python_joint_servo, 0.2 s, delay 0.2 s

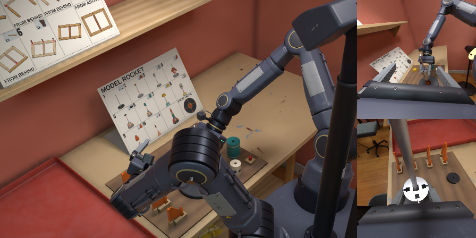R joints 13 45 27 108 16 24 87, 460 10 133, 8 71 -70, 99 -11 0, 51. L joints 36 7 3 123 65 78 20, 388 196 329, 42 -90 -14, -87 -34 -36, 110. Torso joints 539. Base. Camera -367 759 1167, 61 -51 -61, -69 -72 -8
right.servo_j([0.233, 0.794, 0.471, 1.879, 0.273, 0.413, 1.511])
right.gripper.move(0.051)
left.servo_j([0.636, 0.126, 0.044, 2.144, 1.143, 1.356, 0.355])
left.gripper.move(0.110)
torso.move(0.539)
base.move(0.000, 0.000, 0.000)

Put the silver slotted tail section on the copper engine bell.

right.servo_j([0.266, 0.887, 0.470, 1.873, 0.250, 0.346, 1.462])
right.gripper.move(0.041)
left.servo_j([0.636, 0.126, 0.044, 2.144, 1.143, 1.357, 0.355])
